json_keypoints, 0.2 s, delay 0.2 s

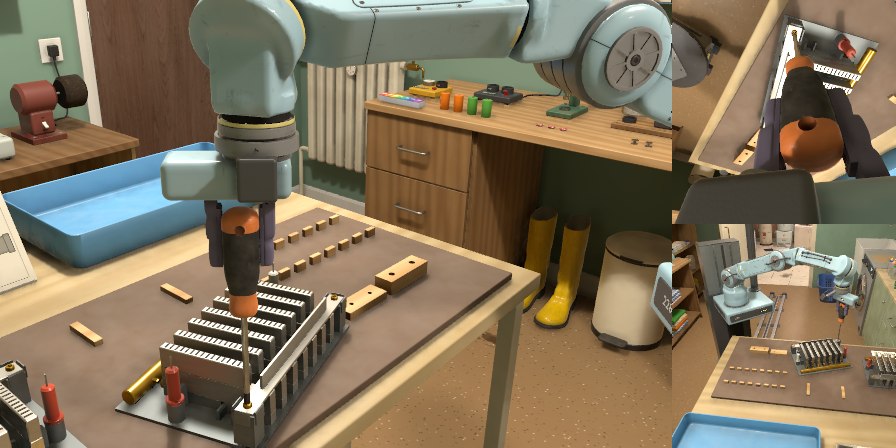R 708 267 222, 1 4 -100, 99 15 2, 31. Base. Camera 616 791 476, 4 -92 -40, -100 -5 1
{"arm": {"points": [706.7, 261.6, 341.8, 682.8, 262.8, 221.4, 733.2, 270.3, 222.3]}, "base": [0.0, 0.0, 0.000]}

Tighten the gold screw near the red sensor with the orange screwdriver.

{"arm": {"points": [701.2, 275.8, 333.5, 689.3, 291.9, 213.3, 723.5, 266.8, 214.0]}, "base": [0.0, -0.1, 0.000]}
